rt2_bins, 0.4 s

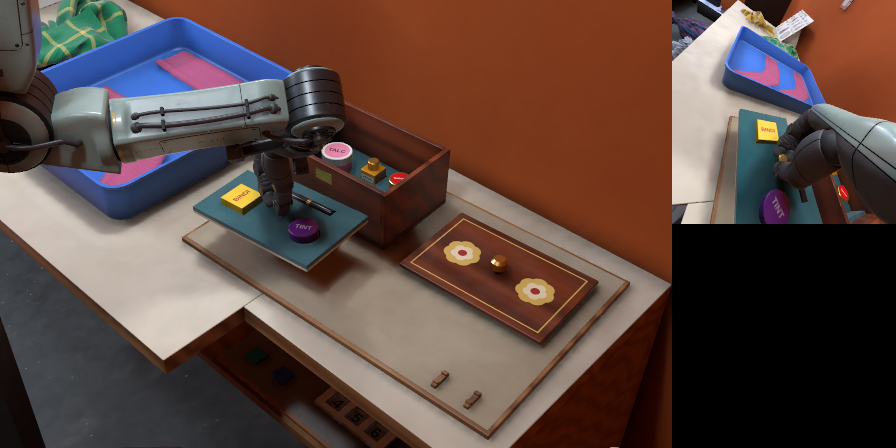R 345 17 104, 0 0 -100, 21 98 0, 7, tips 19 43 148, 31 68 150, 9 70 149, -14 51 68. Camera -92 -892 891, 39 67 -64, 86 -51 0

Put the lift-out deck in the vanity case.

0 160 138 184 130 128 126 255 128 128 128 128 128 128 128 128 128 128 128 128
